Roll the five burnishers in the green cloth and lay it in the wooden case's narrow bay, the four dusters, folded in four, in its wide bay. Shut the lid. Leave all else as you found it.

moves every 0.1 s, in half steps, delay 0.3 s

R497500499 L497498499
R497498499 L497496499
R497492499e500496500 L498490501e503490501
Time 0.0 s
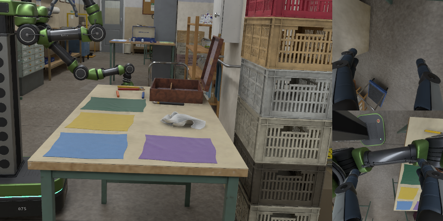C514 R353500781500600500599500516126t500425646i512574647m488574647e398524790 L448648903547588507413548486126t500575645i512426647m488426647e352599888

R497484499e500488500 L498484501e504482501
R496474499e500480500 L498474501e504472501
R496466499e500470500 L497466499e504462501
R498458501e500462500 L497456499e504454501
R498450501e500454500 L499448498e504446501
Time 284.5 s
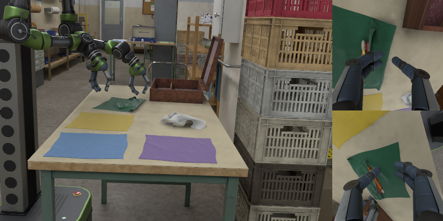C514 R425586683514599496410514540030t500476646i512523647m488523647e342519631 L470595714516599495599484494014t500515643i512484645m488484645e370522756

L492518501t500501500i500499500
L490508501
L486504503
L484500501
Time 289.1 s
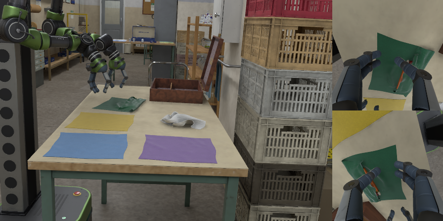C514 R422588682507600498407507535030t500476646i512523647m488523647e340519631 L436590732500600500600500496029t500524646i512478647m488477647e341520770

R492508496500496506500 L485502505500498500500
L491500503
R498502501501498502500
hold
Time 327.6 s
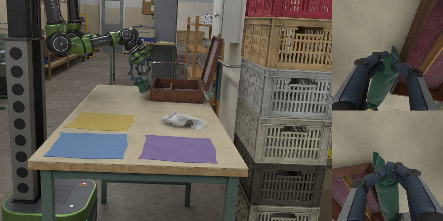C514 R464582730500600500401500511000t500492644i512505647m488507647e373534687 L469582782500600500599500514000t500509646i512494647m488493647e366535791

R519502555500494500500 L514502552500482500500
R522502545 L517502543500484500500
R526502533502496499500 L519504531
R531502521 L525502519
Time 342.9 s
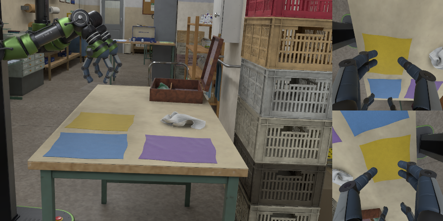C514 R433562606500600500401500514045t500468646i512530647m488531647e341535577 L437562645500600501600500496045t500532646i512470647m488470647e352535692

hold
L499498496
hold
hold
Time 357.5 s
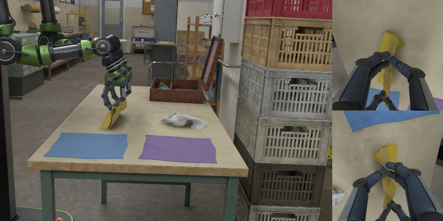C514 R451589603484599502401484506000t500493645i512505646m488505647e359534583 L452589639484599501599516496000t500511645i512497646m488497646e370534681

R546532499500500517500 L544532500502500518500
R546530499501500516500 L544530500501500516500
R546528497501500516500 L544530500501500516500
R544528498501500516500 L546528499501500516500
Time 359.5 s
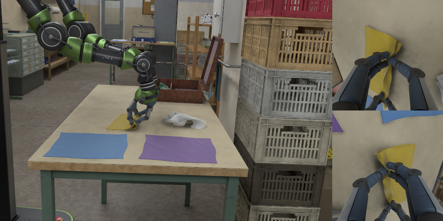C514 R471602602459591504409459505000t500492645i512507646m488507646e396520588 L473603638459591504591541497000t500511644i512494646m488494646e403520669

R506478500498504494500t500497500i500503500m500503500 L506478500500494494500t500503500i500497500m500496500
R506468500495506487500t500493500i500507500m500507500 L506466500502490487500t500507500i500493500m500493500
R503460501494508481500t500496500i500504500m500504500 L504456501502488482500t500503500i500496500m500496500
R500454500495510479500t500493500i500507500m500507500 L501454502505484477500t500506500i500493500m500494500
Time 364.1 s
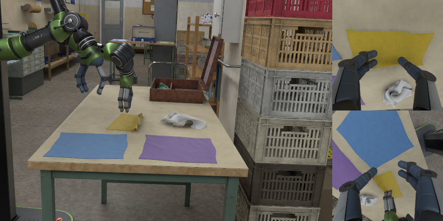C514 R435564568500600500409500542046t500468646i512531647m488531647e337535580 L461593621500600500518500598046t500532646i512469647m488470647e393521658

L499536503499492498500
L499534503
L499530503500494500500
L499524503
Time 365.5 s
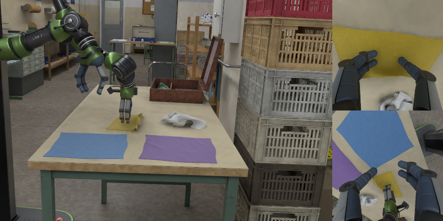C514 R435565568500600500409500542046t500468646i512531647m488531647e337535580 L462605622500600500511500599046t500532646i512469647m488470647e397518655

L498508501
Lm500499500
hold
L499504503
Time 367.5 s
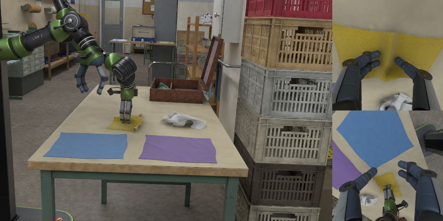C514 R435564568500600500409500542046t500468646i512531647m488531647e337535580 L462606622500600500511500599028t500523645i512478646m488477646e398517655

Lt500496500i500504500
Lt500496500i500504500m500504500
Lt500496500i500504500
L497506503t500496500i500504500m500504500
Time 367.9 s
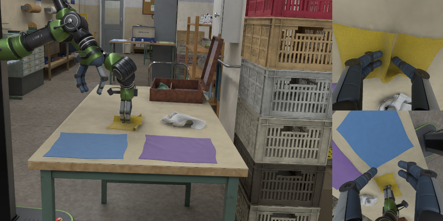C514 R435565568500600500409500542046t500468646i512531647m488531647e337535580 L462606622500600500511500599020t500518645i512482646m488481646e398517655

Lt500496500i500504500
Lt500496500i500504500m500504500
L496504501t500501500i500504500
Li500504500m500504500
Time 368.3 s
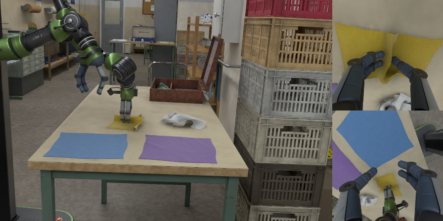C514 R435564568500600500409500542046t500468646i512531647m488531647e337535580 L462606622500600500511500599012t500515645i512486646m488485646e398517655

Li500504500
Li500504500m500504500
L498506505i500504500
Lt500501500i500504500m500504500
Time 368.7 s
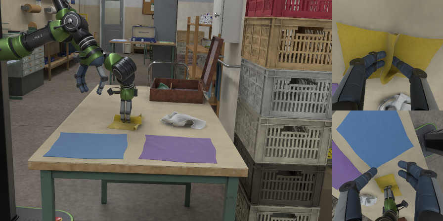C514 R435565568500600500409500542046t500468646i512531647m488531647e337535580 L462606621500600500511500599010t500515645i512489646m488488646e398517655

Li500504500m500504500
L496504506i500504500m500504500
Li500504500m500504500
L496506506i500505500m500505500
hold
Li500505500m500505500
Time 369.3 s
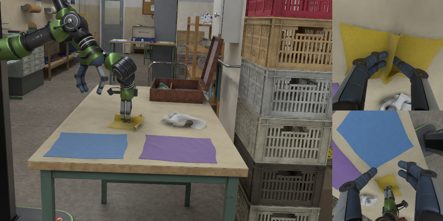C514 R435565568500600500409500542046t500468646i512531647m488531647e337535580 L462606621500600500511500599008t500517645i512493646m488491646e398518655

Lt500501500m500505500
Lm500505500
L498504505t500498499i500501499m500501499
Lt500493498i500503498m500503498
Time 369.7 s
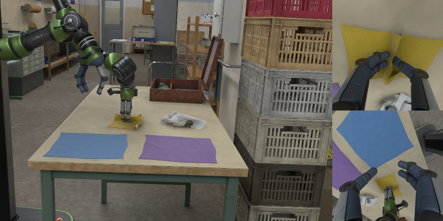C514 R435564568500600500409500542046t500468646i512531647m488531647e337535580 L462606621500600500511500599004t500517645i512497647m488495647e398518655

L498506505t500491497i500505497m500504497
Li500505498
hold
hold
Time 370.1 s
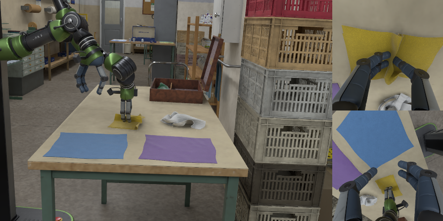C514 R435565568500600500409500542046t500468646i512531647m488531647e337535580 L462606622500600500511500599002t500517645i512499646m488497646e398518655

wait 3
L499494503t500490496i500507497m500507497
L497486503t500488496i500508497m500508497
L499476504
L500466506499500498500i500508496
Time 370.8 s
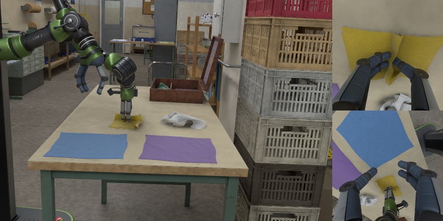C514 R435564568500600500409500542046t500468646i512531647m488531647e337535580 L462606622500600500511500599001t500516645i512499646m488497645e398517655

L503460508499502498500
L503456508m500508496
L505454509
L508456510500504500500
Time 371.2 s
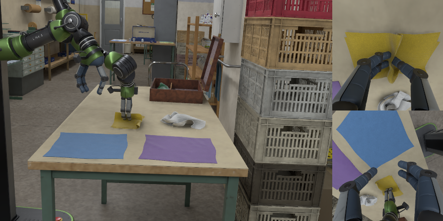C514 R435565568500600500409500542046t500468646i512531647m488531647e337535580 L462602622500600500511500599000t500515645i512500646m488497646e396520657

L513454513500506500500
L515454514500506500500
L518452517500506500500
L519452519500506500500
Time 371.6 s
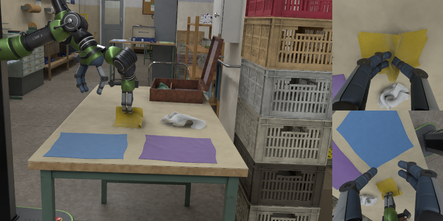C514 R435564568500600500409500542046t500468646i512531647m488531647e337535580 L463595623500600500513500599000t500515645i512500646m488497646e394521659

L520452523500508500500
L519450525
L521448535500506500500
L520444546500506500500
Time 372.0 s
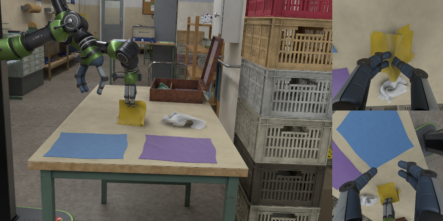C514 R435564568500600500409500542046t500468646i512531647m488531647e337535580 L467588626500600500517500599000t500515645i512500646m488497646e395521660

L520442559
L521440567500504500500
L519446568500504500500
L514456561
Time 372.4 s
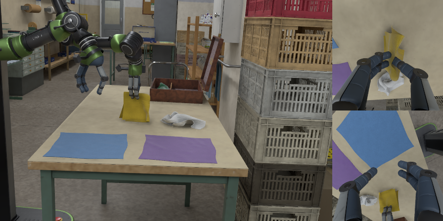C514 R435565568500600500409500542046t500468646i512531647m488531647e337535580 L470580631500600499520500598000t500515645i512500646m488497646e395522663

L508472542
L503484522
hold
hold
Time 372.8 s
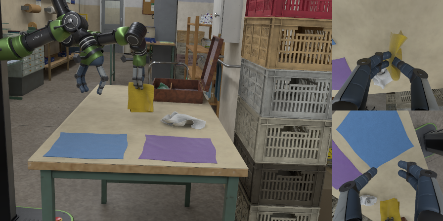C514 R435564568500600500409500542046t500468646i512531647m488531647e337535580 L474571641500600499522501598000t500515645i512500646m488498646e395524667

hold
hold
hold
hold
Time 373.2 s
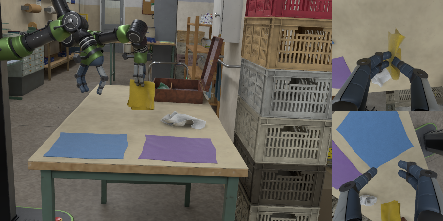C514 R435564568500600500409500542046t500468646i512531647m488531647e337535580 L474570643500600499522501598000t500515645i512500646m488498646e395524668

hold
hold
hold
hold
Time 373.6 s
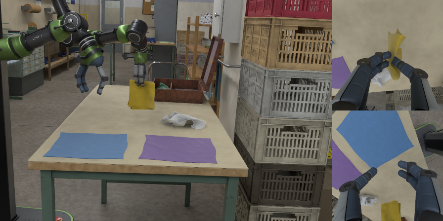C514 R435564568500600500409500542046t500468646i512531647m488531647e337535580 L474570643500600500522500598000t500515645i512500646m488498646e395524668

hold
hold
hold
hold
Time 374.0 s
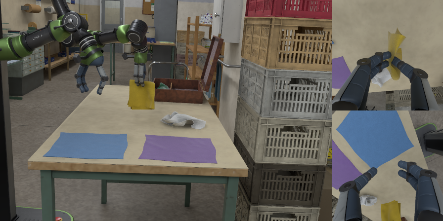C514 R435564568500600500409500542046t500468646i512531647m488531647e337535580 L474570643500600500522500598000t500515645i512500646m488498646e395524667

hold
hold
hold
L498498505
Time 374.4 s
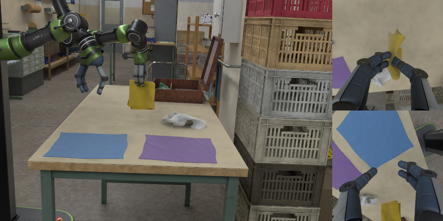C514 R435564568500600500409500542046t500468646i512531647m488531647e337535580 L474570643500600499522500598000t500515645i512500646m488498646e395524667

L498496520
L499492540500498500500
L499488566500496500500
L499484585500494500500
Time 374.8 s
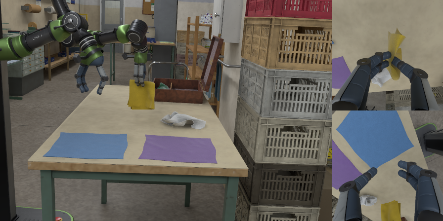C514 R435565568500600500409500542046t500468646i512531647m488531647e337535580 L474570644500600499522500598000t500515645i512500646m488498646e395524668

L499482602500492500500
L498480613502492499500
L497480621502490499500
L499478627502490499500
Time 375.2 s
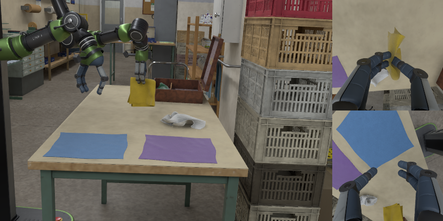C514 R435564568500600500409500542046t500468646i512531647m488531647e337535580 L475568655500600499519501598000t500515645i512499646m488498646e393526673

L499476632502490499500
L499476632500490500500
L499478627500490500500
L497480621502490499500
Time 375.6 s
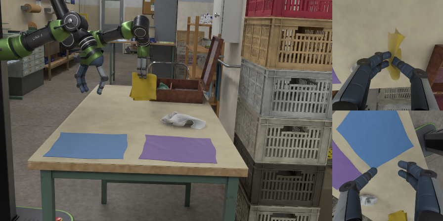C514 R435564568500600500409500542046t500468646i512531647m488531647e337535580 L475565675500600500514500599000t500515645i512500646m488498646e391528680

L498480611502492499500
L498482600502492499500
L499484583
L497486566502496499500
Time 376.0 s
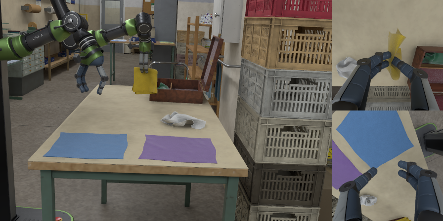C514 R435564568500600500409500542046t500468646i512531647m488531647e337535580 L475562695500600500509500600000t500515645i512500646m488498646e391528686

L498492543
hold
hold
hold
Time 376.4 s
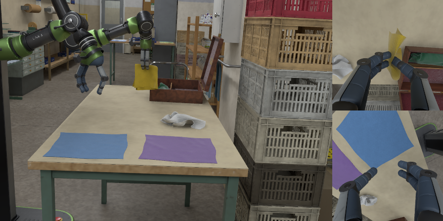C514 R435564568500600500409500542046t500468646i512531647m488531647e337535580 L476560707500600500506500600000t500515645i512500646m488498646e391528689

L497498499
hold
hold
L497498499500498500500
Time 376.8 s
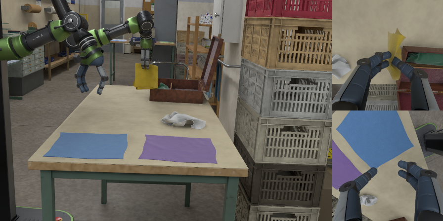C514 R435564568500600500409500542046t500468646i512531647m488531647e337535580 L476560708500600500506500600000t500515645i512500646m488498646e391528689

hold
L498498501
L498498501500500500500 B506504500
B515510500
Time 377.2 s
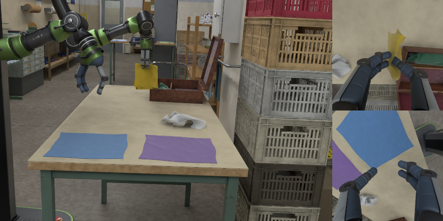C514 R435564568500600500409500542046t500468646i512531647m488531647e337535580 L476559708500600500505500600000t500515645i512500646m488498646e391528689

B526517500
B535524500
B543530501
B548533501
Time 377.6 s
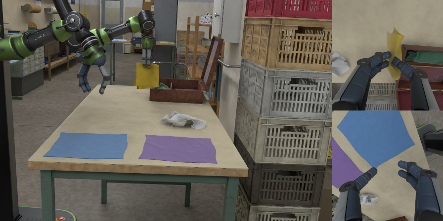C514 R440564571500600500409500542046t500468646i512531647m488531647e344535583 L480558710501600501505499600000t500515645i512500646m488498646e398528693

B552535500
B552535500
B550534500
B547531501
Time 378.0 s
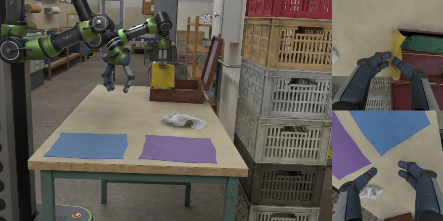C514 R464565584500600499409500542046t500468646i512531647m488531647e365535595 L504560724500600500505500600000t500515645i512500646m488498646e420528705

B541528501
B533523500
B524517500
B515509500
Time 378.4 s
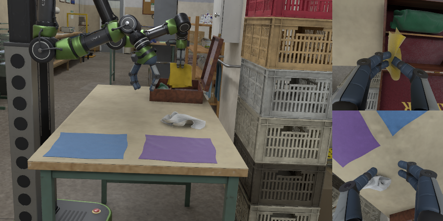C514 R486565596499600499409500542046t500468646i512531647m488531647e387535607 L526560736500600500505500600000t500515645i512500646m488498646e441528717

hold
hold
hold
hold
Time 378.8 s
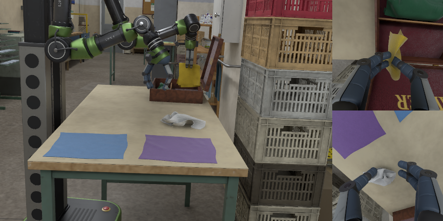C514 R493564601499600499409500542046t500468646i512531647m488531647e394535611 L533560741500600500505500600000t500515645i512500646m488498646e448528721

hold
hold
hold
hold
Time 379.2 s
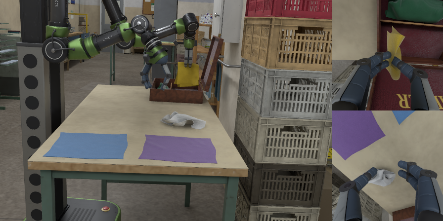C514 R492564600500600500409500542046t500468646i512531647m488531647e394535611 L532559740500600500505500600000t500515645i512500646m488498646e449528721

hold
hold
hold
hold
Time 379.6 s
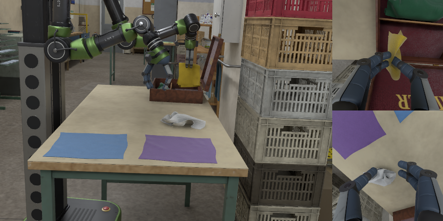C514 R493564600500600500409500542046t500468646i512531647m488531647e394535611 L533559740500600500505500600000t500515645i512500646m488498646e449528721

hold
hold
hold
hold
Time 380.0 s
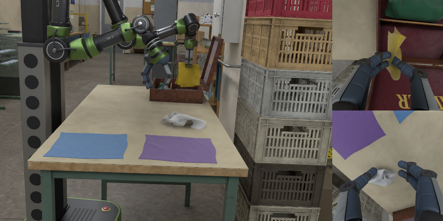C514 R493564600500600500409500542046t500468646i512531647m488531647e395535611 L533559740500600500505500600000t500515645i512500646m488498646e449528721

hold
hold
hold
hold
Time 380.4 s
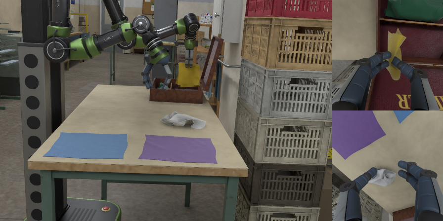C514 R493564600500600500409500542046t500468646i512531647m488531647e394535611 L533559740500600500505500600000t500515645i512500646m488498646e449528721

hold
hold
hold
hold
